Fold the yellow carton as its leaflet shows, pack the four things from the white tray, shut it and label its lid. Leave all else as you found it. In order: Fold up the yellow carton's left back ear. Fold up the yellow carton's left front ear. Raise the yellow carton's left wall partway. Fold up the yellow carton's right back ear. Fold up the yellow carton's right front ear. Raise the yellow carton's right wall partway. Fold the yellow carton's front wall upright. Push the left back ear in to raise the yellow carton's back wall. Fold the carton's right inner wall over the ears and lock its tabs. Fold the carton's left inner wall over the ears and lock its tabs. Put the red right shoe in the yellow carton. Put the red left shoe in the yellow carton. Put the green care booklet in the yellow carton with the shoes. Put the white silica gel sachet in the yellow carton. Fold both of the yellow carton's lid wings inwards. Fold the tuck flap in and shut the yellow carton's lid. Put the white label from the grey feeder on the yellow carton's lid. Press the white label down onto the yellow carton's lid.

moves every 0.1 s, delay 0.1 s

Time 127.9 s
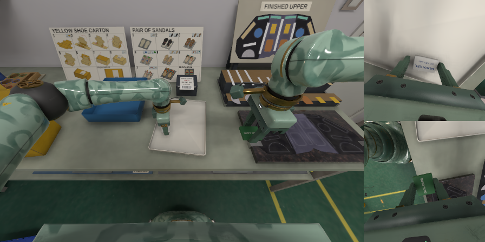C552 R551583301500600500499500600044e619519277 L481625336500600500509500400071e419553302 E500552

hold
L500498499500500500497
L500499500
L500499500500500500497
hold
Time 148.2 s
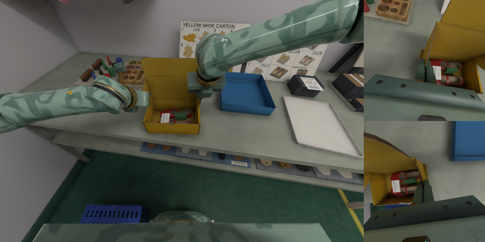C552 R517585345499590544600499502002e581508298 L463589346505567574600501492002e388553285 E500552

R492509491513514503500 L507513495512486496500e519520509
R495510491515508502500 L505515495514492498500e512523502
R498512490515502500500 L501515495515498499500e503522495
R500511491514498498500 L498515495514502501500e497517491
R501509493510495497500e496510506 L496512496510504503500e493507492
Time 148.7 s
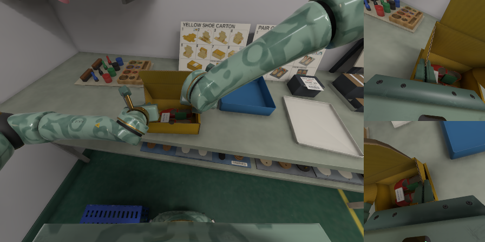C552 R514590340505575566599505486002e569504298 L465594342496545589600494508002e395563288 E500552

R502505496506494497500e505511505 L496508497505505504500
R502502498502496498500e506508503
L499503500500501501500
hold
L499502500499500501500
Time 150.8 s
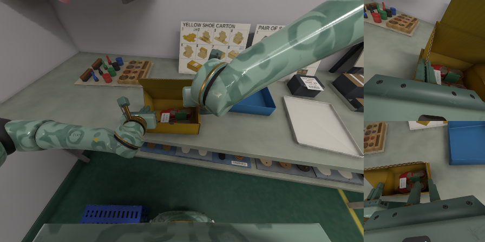C552 R514573329496575567599495511020e580498293 L464597341500537593600497501002e392565285 E500552

R496469497488472489517
R496469499488471489500
R495471503488471489508
R493476510488471489500
R491483517488471489509
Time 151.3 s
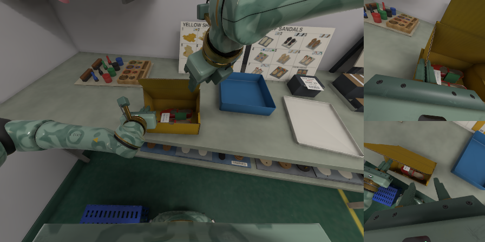C552 R512557328485589544580484559047e590497288 L464597341500537593600497502002e392565285 E500552

R490490523489471488500
R489495526489472488508
R489499526489472489500
R489501526489472489508
R489506525489473489500
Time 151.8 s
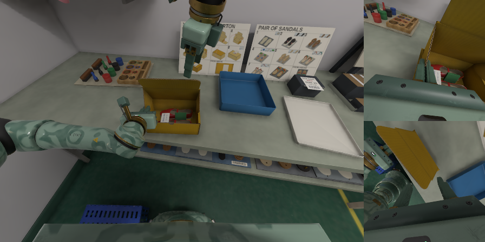C552 R507552339489598516537489592064e577504297 L464597341500537593600497502002e392565285 E500552

R488511524490476490500
R488517523495485494500
R489519519
R493516502
R497513484501501500497
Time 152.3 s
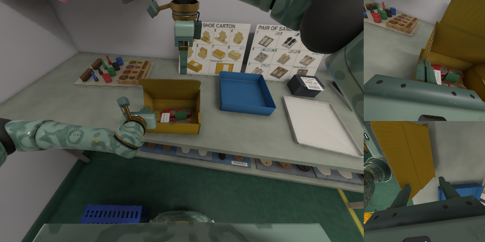C552 R500558351500600499503501600072e554514303 L464597341500537593600497501002e393565285 E500552

R499515475501500500500
R500520477500500500497
R500525482
R500528488500500500496
R501527495500500500500
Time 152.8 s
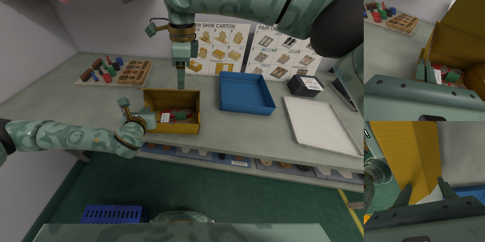C552 R499567342500600501503499600066e561516304 L464597341500537593600497501002e392565285 E500552

R501524500500500500497
R501521504
R501518506501500499495
R501515508
R501513508501501500492
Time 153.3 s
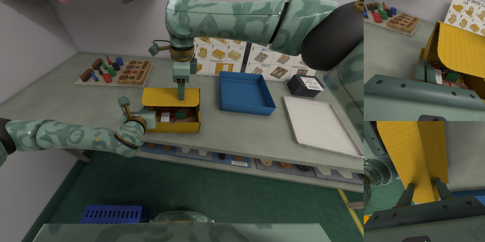C552 R499578341500600500503500600055e563522306 L464597341499538593600498502002e393565285 E500552

R501509509504501500500
R501509508506500500493
R501507507506500500500
R501505504505501500500
hold
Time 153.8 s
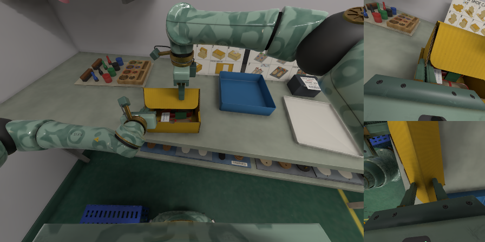C552 R499582345500600506503494600041e563524306 L464597341499538593600498502002e393565285 E500552

hold
R501501501501500499500 L500499500501500500514
hold
hold
hold
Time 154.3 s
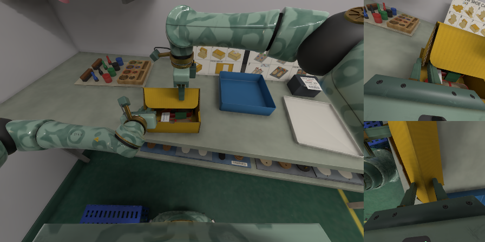C552 R499582345500600509503491600041e563524306 L464597341499537593600498502016e393565285 E500552

L500501498
L500506488
L498511479497500500500
L487507481487500500500
L474499490476500500500e474468489
L465492495468500500500e468452486
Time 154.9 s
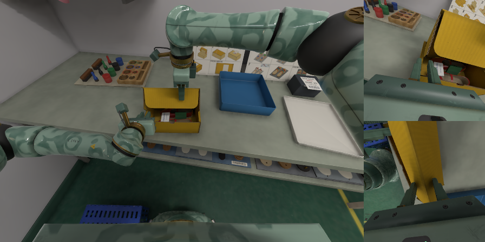C552 R499582345500600509503491600041e563524306 L462600335499544590600498502016e390566283 E500552

R501502501502500500500 L465489494466502501504e471452483
R501506499506499500500 L479487487474512505500
R501511496511499499500 L494488482483523509504
R501516492515499499500 L502490479488529511500
R501518488517499499500 L503490479489530511504
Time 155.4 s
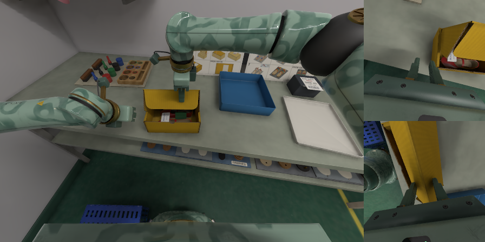C552 R499584344500599516502484599041e566524306 L449596330504580560599505486024e377547275 E500552

R501520487517500499500e507498499 L503491479489531510500
R501521488516500499500e501499500 L502491479489531510504
R501520491514500500500e500500500 L502491478490530511500
R501518492512500500516e497504501 L501490478490530511503
R501514489507500500500 L501490478489530511500
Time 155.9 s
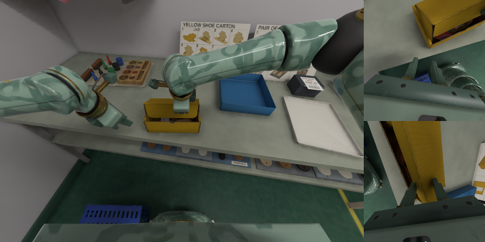C552 R499593338500590544501456590042e568523306 L450591318514592537575514435032e375541271 E500552

R501512486502500500529 L500491479489530511504
R500512485497500500500 L500491478489531511500
R500513485494500500500 L499490478489531511504
R500515488490500500500 L499490478489530511500
R500514492488500500500 L498491480490528510500
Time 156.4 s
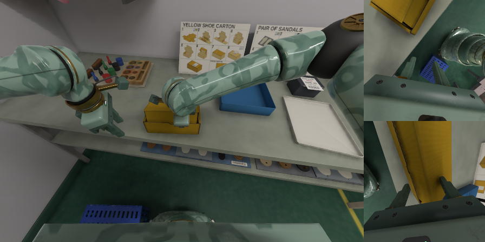C552 R499600332500588547501453588076e567526306 L450586307509599511527508404043e377536275 E500552

R500512496487501500500 L499494487494518507500
R500510497488501500500
R500510498490500500500
R501509499493500500500
R501506500 L500500500
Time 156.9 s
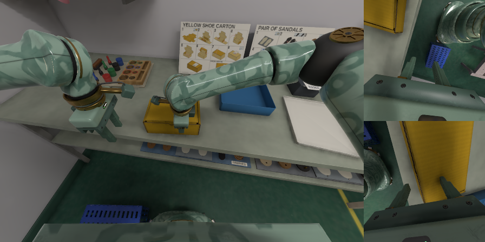C552 R499606329500596529501471596076e568531307 L450584302500600500500500400043e381532279 E500552

hold
hold
hold
hold
R500480500
R502460500
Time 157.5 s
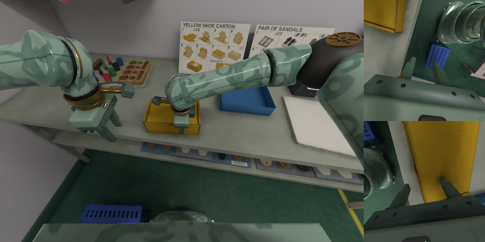C552 R499607329500596526501474596076e568532307 L450584302500600501500501400043e381532278 E500552

R512452502501500500500
R525460503503500500500
R538474506505501499500
R547487507507502499497
R551495508507502499500
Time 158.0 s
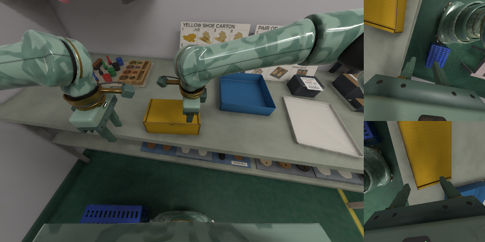C552 R509589331500595530501470595076e578520303 L450584302500600500500500400043e381532278 E500552

R552497508507502499500
R552497508507502499496
R551497508508502499493
R551497508508502498500
R551496507508502498497
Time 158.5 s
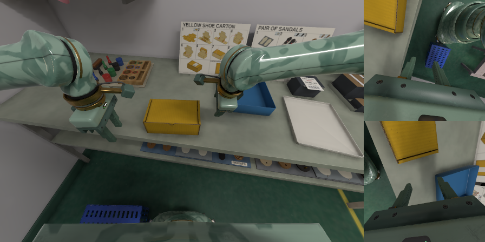C552 R535586335502590543504457590066e603521293 L450584302500600500500500400043e380532278 E500552

R552496507507501499500
R552497508507501499497
R552497508508502499500
R551497507508502499496
R551496507508502499500
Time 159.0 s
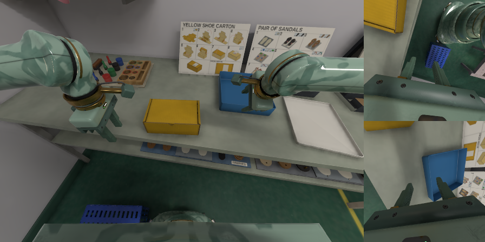C552 R562585340505583555506445583060e623528276 L450584302500600500500500400043e380532278 E500552

R551496508508502499497
R551496508508502499500
R551496508507502499497
R551496508508502499500
R552496508508502499497
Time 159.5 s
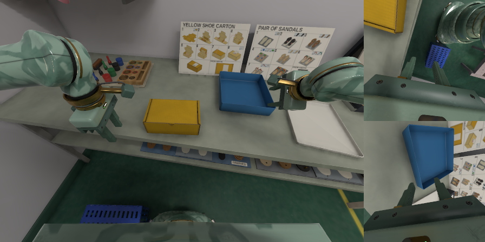C552 R589583344508575565507434575050e635536256 L450584302500600500500500400043e380532278 E500552

R552496507508502499500
R551496507508502499497
R551496507508501499500
R551495507508501499500
R552496507508502499500
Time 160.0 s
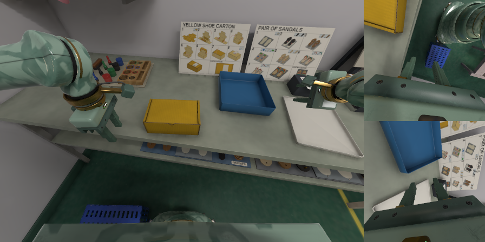C552 R616581349511565575508424565044e639540241 L450584302500600500500500400043e380532278 E500552

R551496507508502499500
R551496507508502499500
R548495507507502499497
R531496504505501499500
R512498501
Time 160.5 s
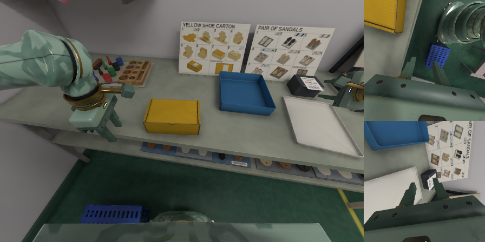C552 R643579353514554583509416554044e639541235 L450584302500600501500501400043e380532278 E500552

hold
hold
hold
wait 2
R499499500
R499500501
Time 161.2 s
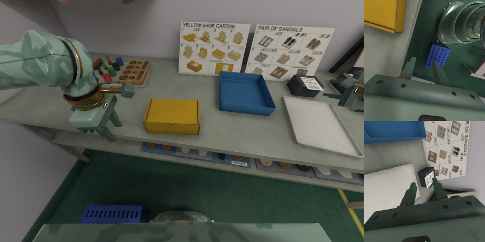C552 R646579353514553584508415552041e639541235 L450584302500600500500500400043e380532278 E500552

R499500501
hold
hold
B500499500
B504493500
B510481500
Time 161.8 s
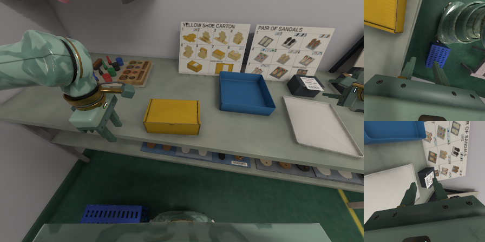C552 R645579354514553584508415552041e639541235 L450584302500600501500501400043e381532278 E500552

B516468500
B520458500
B523453500
B523453500
B520459500
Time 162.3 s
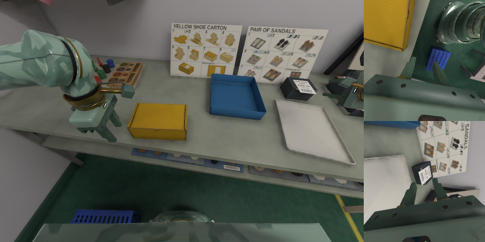C552 R645579354514553584509415552041e639541235 L450584302500600501500501400043e380532278 E500552

B515470500
B509483500
hold
hold
hold
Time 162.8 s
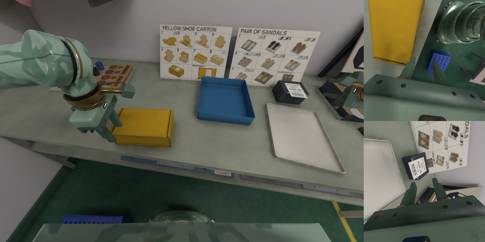C552 R645579354514553584509415552041e639541235 L450584302500600500500500400043e380532278 E500552

hold
hold
hold
hold
hold
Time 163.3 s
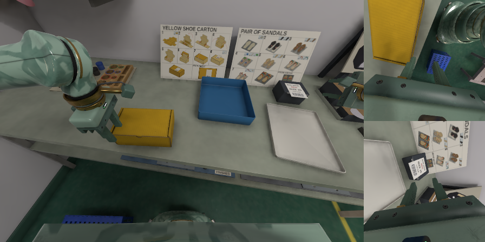C552 R645579354514553584508415552041e639541235 L450584302500600500500500400043e380532278 E500552

hold
R499518511
R498536523
R499547526
R501546521
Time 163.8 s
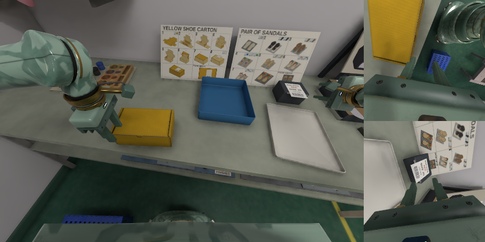C552 R645589360514553584508415552041e638541241 L450584302500600501500501400043e381532279 E500552

R501529511
R500511503
hold
hold
hold
hold
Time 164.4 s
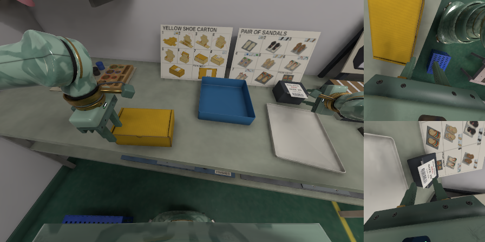C552 R645599364514553584509415552041e636544250 L450584302500600501500501400043e380532278 E500552

hold
R501499500
hold
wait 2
R503506506500501500500
R506512513500501500493
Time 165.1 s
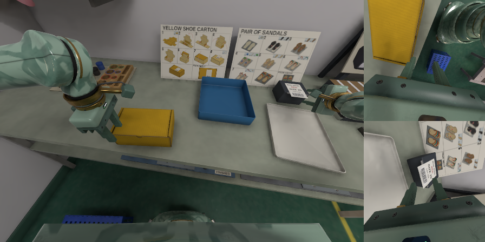C552 R646599364514553584509415552041e636544250 L450584302500600500500500400043e380532278 E500552

R506515518500501500500
R505512519500501500486
R503509515
R502505510
R501502505
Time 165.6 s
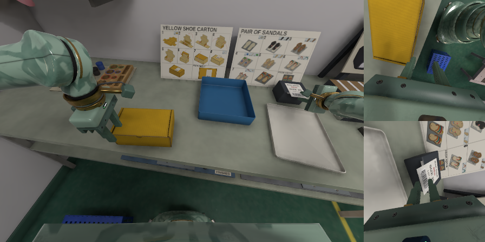C552 R648605372515553584509415552020e633546260 L450584302500600501500501400043e380532278 E500552

hold
hold
R500499499500500500480
hold
hold
